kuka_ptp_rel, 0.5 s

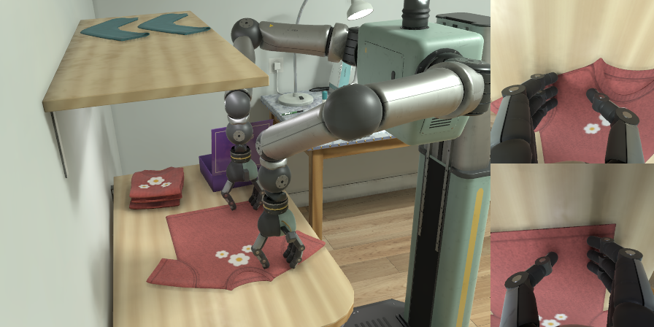R joints 101 30 -126 108 -58 0 -17, 479 -170 24, 1 -1 -100, -100 -3 -1, 45, tips 0 -32 145, 23 31 147, 0 31 147, -23 31 147. L joints 98 26 -122 107 -61 -1 -10, 469 132 19, -1 0 -100, 100 2 -1, 44, tips 0 31 145, 23 -30 147, 0 -30 147, -23 -30 147. Torso joints 707. Base. Camera 768 1107 750, -21 -89 -41, -97 25 -5

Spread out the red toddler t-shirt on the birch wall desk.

R: PTP_REL {A1 -1.45, A2 0.68, A3 2.00, A4 -0.38, A5 -1.64, A6 -0.68, A7 -0.68}
R: GRIP(45.2)
L: PTP_REL {A1 -0.03, A2 0.07, A3 -0.07, A4 -0.15, A5 0.08, A6 0.06, A7 -0.21}
L: GRIP(45.4)
L: SET_thumb({thumb_x 0.0, thumb_y 0.9, thumb_z -0.2})
SET_torso({t1 -2.0})
